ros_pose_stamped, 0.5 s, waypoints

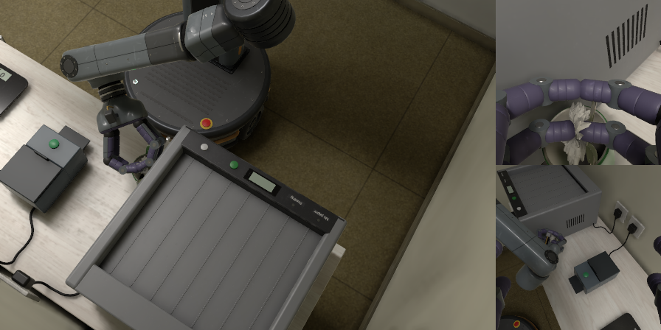R 588 -48 529, 38 69 -61, 88 -47 3, 151, tips 22 -87 176, 22 87 176, -22 87 176, -22 -87 176. L 646 302 128, 51 74 -44, 71 -65 -28, 0, tips 22 7 156, 22 -5 156, -22 -10 155, -22 9 154. Camera 935 681 1273, -35 -15 -92, -53 85 6
right_pose: {position: {x: 0.5884, y: -0.0479, z: 0.5295}, orientation: {x: -0.766, y: -0.469, z: -0.383, w: 0.216}}
right_gripper: {position: 0.1513}
right_thumb: {thumb_x: 0.0221, thumb_y: -0.0874, thumb_z: 0.1760}
right_index: {index_x: 0.0221, index_y: 0.0872, index_z: 0.1761}
right_middle: {middle_x: -0.0221, middle_y: 0.0872, middle_z: 0.1761}
right_ring: {ring_x: -0.0221, ring_y: -0.0872, ring_z: 0.1761}
left_pose: {position: {x: 0.6460, y: 0.3025, z: 0.1284}, orientation: {x: -0.802, y: -0.274, z: -0.424, w: 0.318}}
left_gripper: {position: 0.0000}
left_thumb: {thumb_x: 0.0221, thumb_y: 0.0075, thumb_z: 0.1562}
left_index: {index_x: 0.0221, index_y: -0.0053, index_z: 0.1563}
left_middle: {middle_x: -0.0221, middle_y: -0.0102, middle_z: 0.1552}
left_ring: {ring_x: -0.0221, ring_y: 0.0090, ring_z: 0.1542}

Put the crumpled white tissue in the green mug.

right_pose: {position: {x: 0.5884, y: -0.0481, z: 0.5295}, orientation: {x: -0.766, y: -0.469, z: -0.383, w: 0.216}}
left_pose: {position: {x: 0.6460, y: 0.3024, z: 0.1285}, orientation: {x: -0.802, y: -0.274, z: -0.424, w: 0.318}}
left_gripper: {position: 0.0407}
left_thumb: {thumb_x: 0.0221, thumb_y: 0.0302, thumb_z: 0.1569}
left_index: {index_x: 0.0221, index_y: -0.0299, index_z: 0.1559}
left_middle: {middle_x: -0.0221, middle_y: -0.0303, middle_z: 0.1555}
left_ring: {ring_x: -0.0221, ring_y: 0.0302, ring_z: 0.1554}
